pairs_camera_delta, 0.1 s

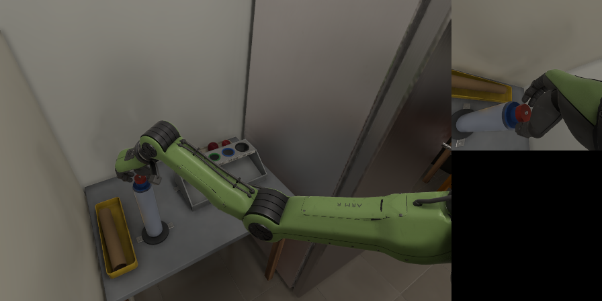R -248 77 717, 1 49 87, -100 -8 5, 40, tips 15 20 124, 23 74 125, 6 74 125, -10 40 66. Base. Camera 813, 2 -77 -64

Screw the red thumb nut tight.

position x=+0 y=+0 z=+0 rotation rx=+1.3 ry=-0.9 rz=-1.0 thumb thumb_x=+0 thumb_y=-1 thumb_z=+0 index index_x=+0 index_y=+0 index_z=+0 middle middle_x=+0 middle_y=+0 middle_z=+0 ring ring_x=+0 ring_y=+0 ring_z=+0 | base forward=+0 left=+0 turn_left=+0.0
